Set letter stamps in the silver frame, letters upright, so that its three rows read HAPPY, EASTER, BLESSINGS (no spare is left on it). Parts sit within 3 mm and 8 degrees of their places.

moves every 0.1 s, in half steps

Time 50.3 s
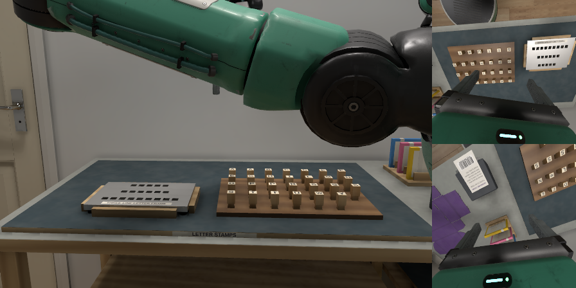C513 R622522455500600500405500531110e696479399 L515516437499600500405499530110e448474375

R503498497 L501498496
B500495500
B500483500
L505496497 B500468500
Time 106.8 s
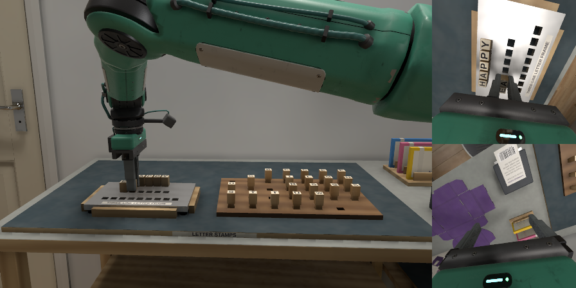C513 R656522444500600499405500531110e730479388 L452570444501600500494500400016e478483360

hold
hold
L503498497500500500513
hold
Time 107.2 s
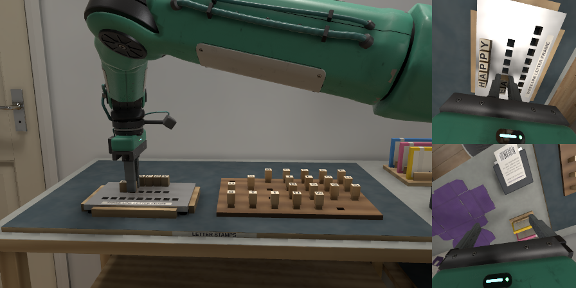C513 R656522444500600499405500531110e730479388 L452570444501600500494500400026e478483360

L500498497
hold
L501486498
L503466497
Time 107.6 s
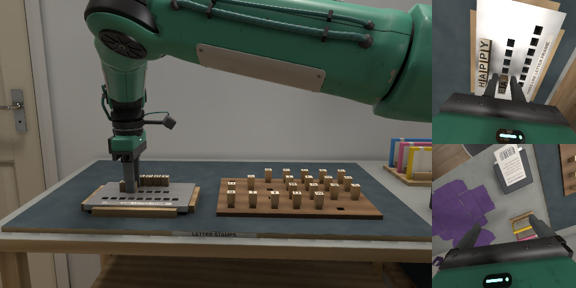C513 R656522444500600499405500531110e730479388 L452570444501600500494500400029e478483360

L523454490
L557454479
L585464474
L599480469
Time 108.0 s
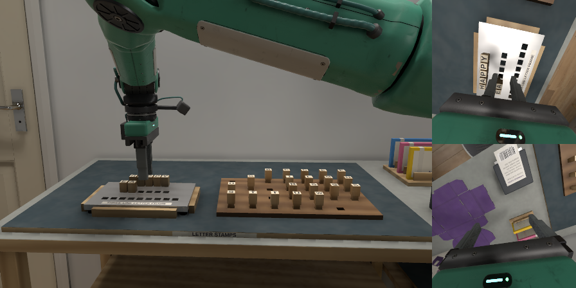C513 R656522444500600499405500531110e730479388 L462561441500600500494500400029e479475355

L603494467
L605500469
L605498469
L603498467
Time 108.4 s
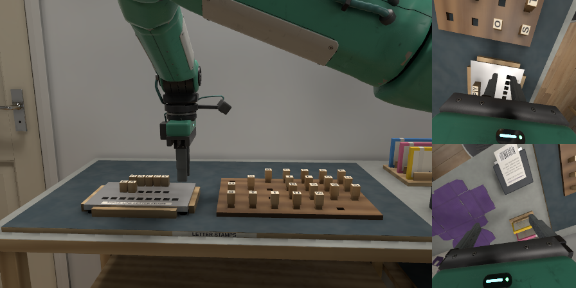C513 R656522444500600499405500531110e730479388 L485561435500600500494500400029e482467350

L602498469
L598500471
L580506474
L552512483
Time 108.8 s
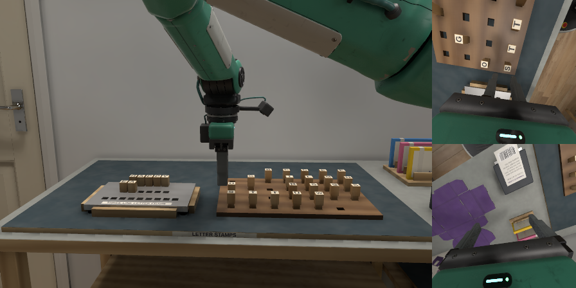C513 R656522444500600499405500531110e730479388 L505562429500600500494500400029e483464349

L529510490
L512504494
hold
hold
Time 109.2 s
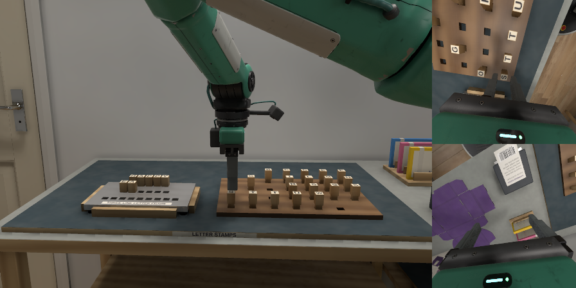C513 R656522444500600499405500531110e730479388 L508563428500600500494500400029e483464350

L500512497
L500528497
L500532497
L500526497
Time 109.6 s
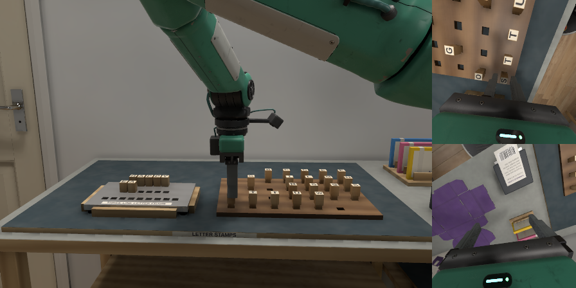C513 R656522444500600499405500531110e730479388 L508568428500600500494500400029e482466352

L503516497
L503506497
hold
hold
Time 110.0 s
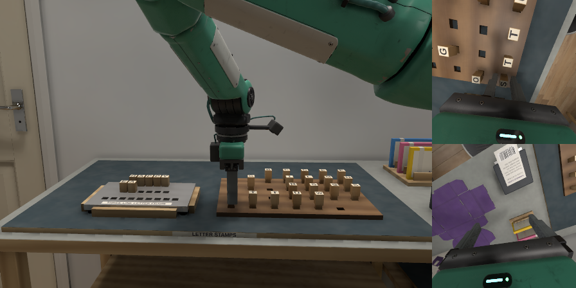C513 R656522444500600499405500531110e730479388 L508571428500600500494500400029e482467353

L501498498500500500471
hold
hold
hold
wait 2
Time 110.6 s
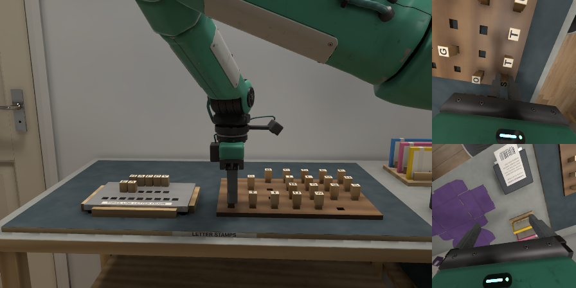C513 R656522444500600499405500531110e730479388 L508571428500600500494500400016e482467353

L500476497
L497452497
L478432505
L450428514
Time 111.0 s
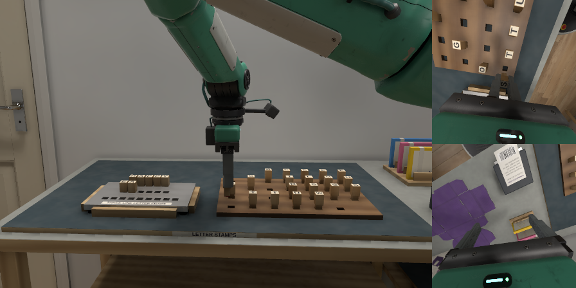C513 R656522444500600499405500531110e730479388 L505560429500600500494500400016e483464349

L424450521
L406476527
L397492530
L395496531
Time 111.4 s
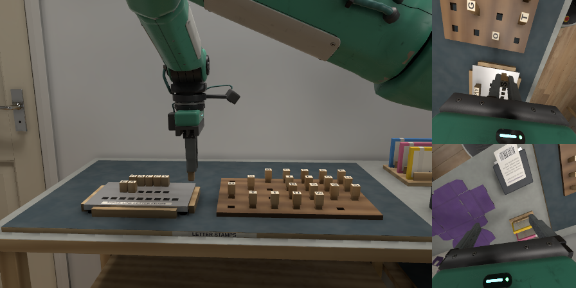C513 R656522444500600499405500531110e730479388 L484556436501600500494500400016e482466348

L397498530
L398500528
L403512528
L416526525
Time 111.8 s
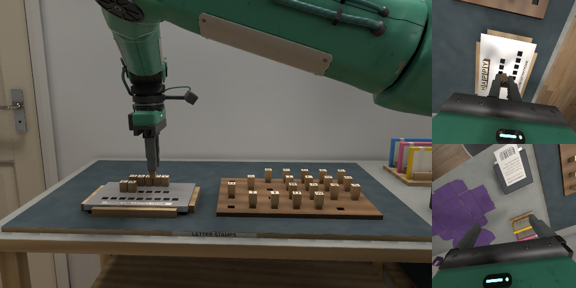C513 R656522444500600499405500531110e730479388 L462557442502600500494500400016e480474354

L446534516500500503500
L475532506
L494518498
L503504497
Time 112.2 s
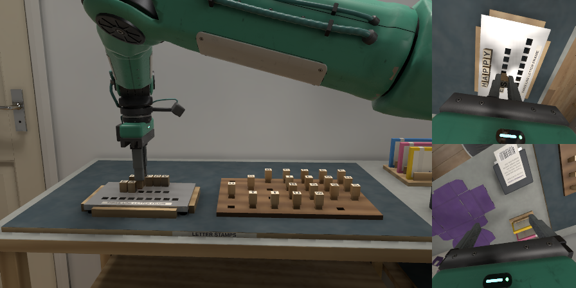C513 R656522444500600499405500531110e730479388 L457563444500600500494500400016e479479358

hold
L501498498
hold
hold
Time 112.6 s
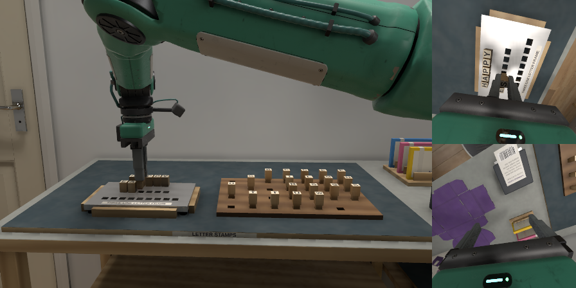C513 R656522444500600499405500531110e730479388 L457563444500600500494500400016e479479358

L503504497
L503512497
L501522498
L501526498
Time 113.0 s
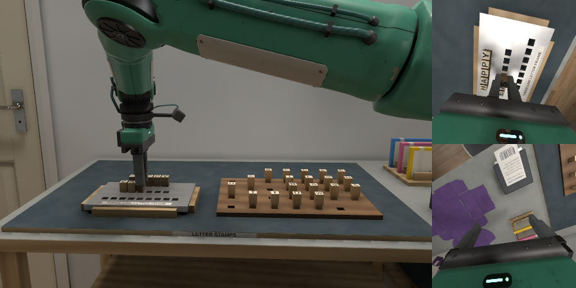C513 R656522444500600499405500531110e730479388 L457567444500600500494500400016e479480358

L501522498
L503516497
hold
L501500496
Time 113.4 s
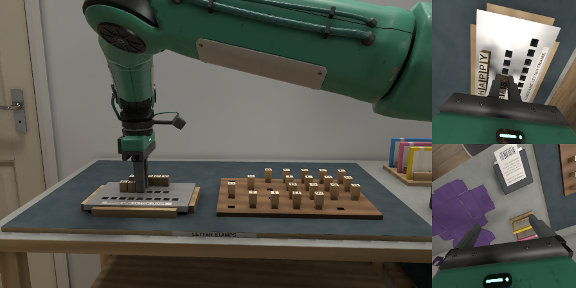C513 R656522444500600499405500531110e730479388 L457570444500600500494500400016e478482359

hold
hold
L501498498500500500513
hold
hold
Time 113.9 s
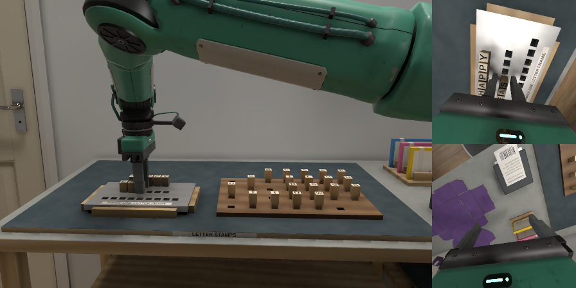C513 R656522444500600499405500531110e730479388 L457571444500600500494500400029e478482359

hold
L503494497
L503478497
L507462495
L533454488
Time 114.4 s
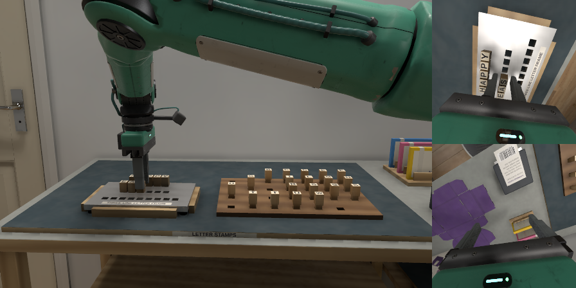C513 R656522444500600499405500531110e730479388 L457567444500600500494500400029e479480358

L565456480e509458482
L586470476
L595488474
L599498472
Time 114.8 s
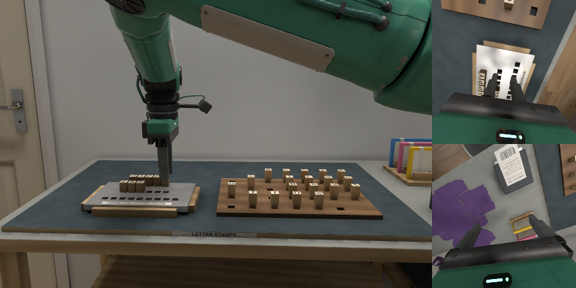C513 R657522444500600499405500531110e730479388 L474561439500600500494500400029e481471353

L597498472
L598498471
L598496471
L599496472
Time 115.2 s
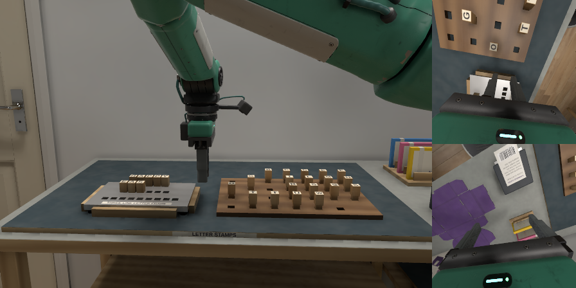C513 R656522444500600499405500531110e730479388 L495561434500600500494500400029e483466351

L597498472
L591500473
L584504475
L561510482
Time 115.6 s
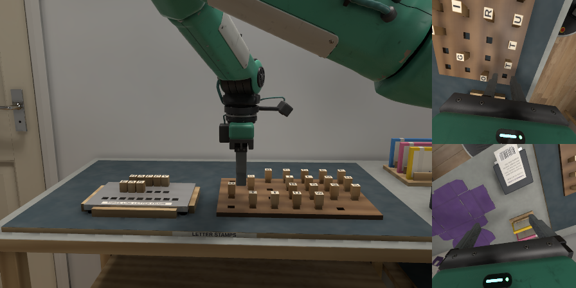C513 R656522444500600499405500531110e730479388 L515562429500600500494500400029e483464352

L537512489
L518506494
hold
hold
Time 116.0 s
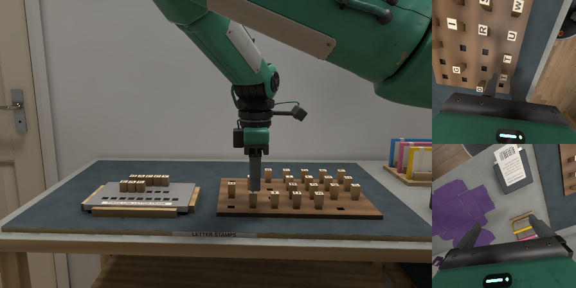C513 R656522444500600499405500531110e730479388 L520564428500600500494500400029e483465354

hold
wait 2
L500498497
L498498499
hold
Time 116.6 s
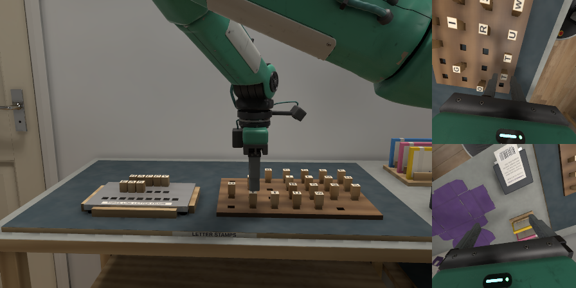C513 R656522444500600499405500531110e730479388 L519564428500600500494500400029e483465353

hold
hold
L503514497
L503528497
L501532496
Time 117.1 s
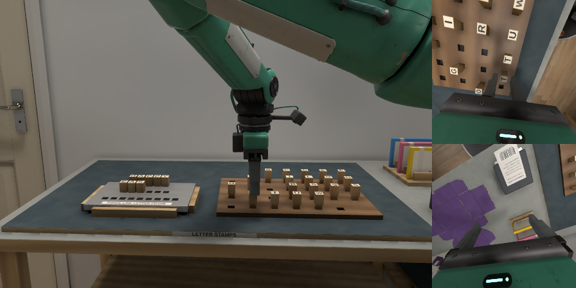C513 R656522444500600499405500531110e730479388 L520567428500600500494500400029e483466355

L500526497
L501514498
L503506497
hold
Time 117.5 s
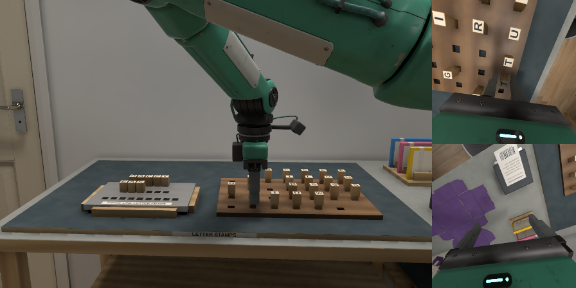C513 R656522444500600499405500531110e730479388 L520571428500600500494500400029e482468357

hold
L501496498500500500471
hold
hold
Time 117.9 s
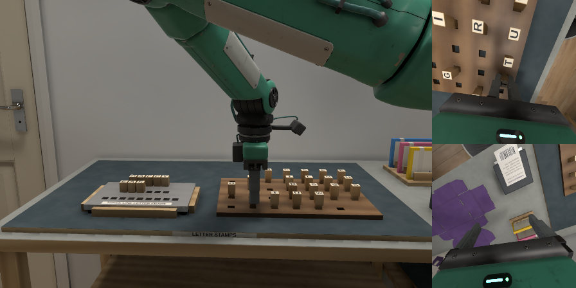C513 R656522444500600499405500531110e730479388 L520571428500600500494500400016e482468357

L500498497
hold
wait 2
L501478498
L498456499
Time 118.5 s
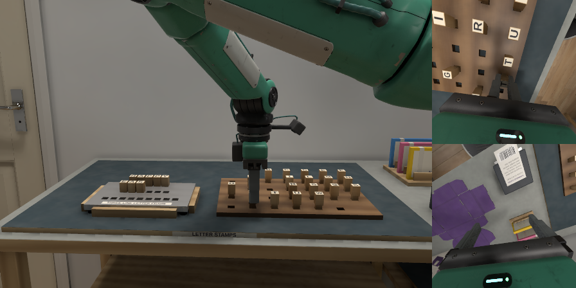C513 R656522444500600499405500531110e730479388 L519570428500600500494500400016e483468356

L480436502
L460430509
L433446516
L412472524
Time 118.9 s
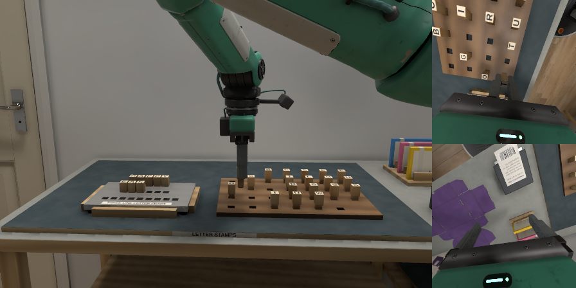C513 R657522444500600499405500531110e730479388 L511557430500600500494500400016e484463350

L402490526
L400496525
L402498526
L403498525
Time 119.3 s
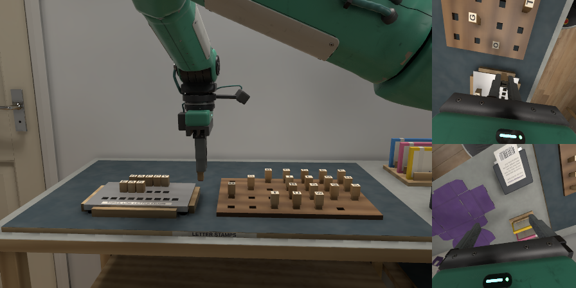C513 R656522444500600499405500531110e730479388 L489556436501600499494500400016e482466350

L402498526
L403500525
L410514523
L423526520
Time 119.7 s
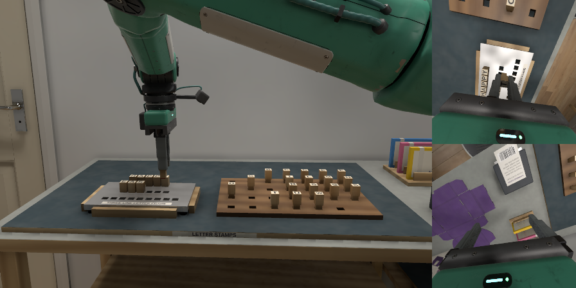C513 R656522444500600499405500531110e730479388 L468557442501600499494500400016e480473354

L452532512
L480530502
L497516497
hold
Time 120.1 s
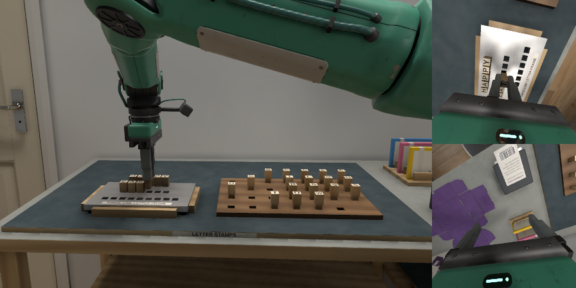C513 R656522444500600499405500531110e730479388 L461563444500600500494500400016e479478357

hold
L501498498
L501500498
L503506497
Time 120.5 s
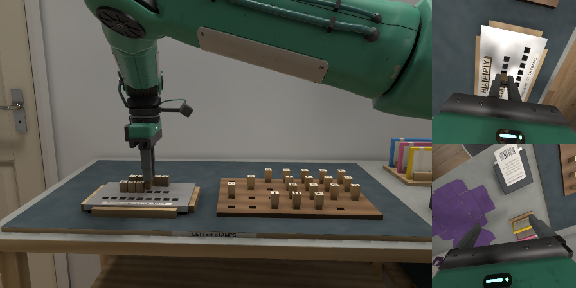C513 R656522444500600499405500531110e730479388 L461564444500600500494500400016e479478357

L503512497
L503520497
L501524498
L501522498
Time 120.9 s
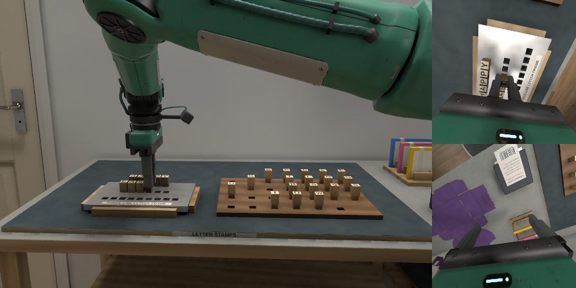C513 R656522444500600499405500531110e730479388 L462568444500600500494500400016e479480358

L503516497
hold
hold
L500498497
